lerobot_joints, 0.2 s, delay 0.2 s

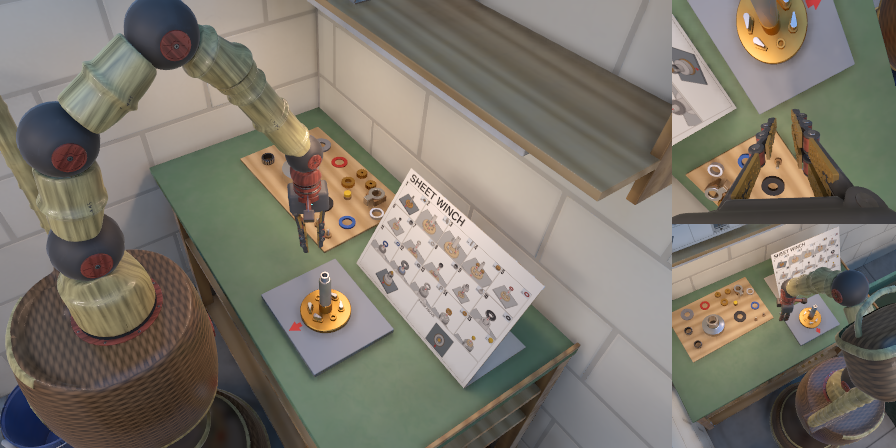R joints -7 8 40 103 -3 28 -59, 502 49 100, 3 -2 -100, -93 37 -3, 24. Torso joints 229. Base. Camera 128 -777 1104, 33 61 -72, 88 -47 0
{"j1.pos": -6.7, "j2.pos": 8.1, "j3.pos": 39.9, "j4.pos": 102.7, "j5.pos": -2.9, "j6.pos": 27.7, "j7.pos": -59.0, "grip.pos": 18, "t1.pos": 228.7, "forward.pos": 0.0, "left.pos": 0.0, "turn_left.pos": 0.0}

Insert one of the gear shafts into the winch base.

{"j1.pos": -15.0, "j2.pos": 16.1, "j3.pos": 36.0, "j4.pos": 92.4, "j5.pos": -0.6, "j6.pos": 34.6, "j7.pos": -45.8, "grip.pos": 18, "t1.pos": 228.8, "forward.pos": -0.1, "left.pos": 0.0, "turn_left.pos": 0.0}
